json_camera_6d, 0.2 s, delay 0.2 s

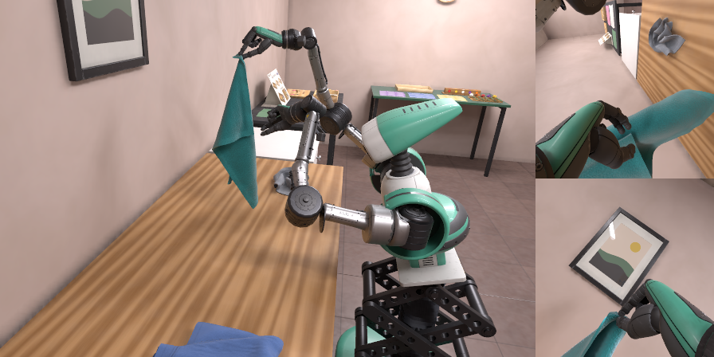R -82 -412 1298, -77 60 24, -64 -70 -30, 0, tips 14 37 125, 17 51 126, 7 45 63, -10 43 56, -22 41 51. L -9 -162 1362, -86 43 27, -11 37 -92, 24, tips 15 -27 124, 24 -66 125, 6 -67 125, -10 -40 66, -22 -39 59. Base. Camera 1540, 3 -92 -39
{"right": {"position": [-0.082, -0.412, 1.298], "rotation": [0.012, 0.387, -0.922, -0.643, -0.703, -0.303], "gripper": 0.000, "thumb": [0.014, 0.037, 0.125], "index": [0.017, 0.051, 0.126], "middle": [0.007, 0.045, 0.063], "ring": [-0.010, 0.043, 0.056], "little": [-0.022, 0.041, 0.051]}, "left": {"position": [-0.009, -0.162, 1.362], "rotation": [0.494, 0.825, 0.276, -0.107, 0.372, -0.922], "gripper": 0.024, "thumb": [0.015, -0.027, 0.124], "index": [0.024, -0.066, 0.125], "middle": [0.006, -0.067, 0.125], "ring": [-0.010, -0.040, 0.066], "little": [-0.022, -0.039, 0.059]}, "base": [0.000, 0.000, 0.000]}

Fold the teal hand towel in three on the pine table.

{"right": {"position": [-0.082, -0.412, 1.298], "rotation": [0.012, 0.387, -0.922, -0.643, -0.703, -0.303], "gripper": 0.000, "thumb": [0.017, 0.057, 0.118], "index": [0.020, 0.031, 0.117], "middle": [0.007, 0.045, 0.063], "ring": [-0.010, 0.043, 0.056], "little": [-0.021, 0.041, 0.052]}, "left": {"position": [-0.014, -0.172, 1.382], "rotation": [0.391, 0.853, 0.345, -0.029, 0.386, -0.922], "gripper": 0.024, "thumb": [0.015, -0.027, 0.124], "index": [0.024, -0.066, 0.125], "middle": [0.006, -0.067, 0.125], "ring": [-0.010, -0.040, 0.067], "little": [-0.022, -0.039, 0.059]}, "base": [0.000, 0.000, 0.000]}
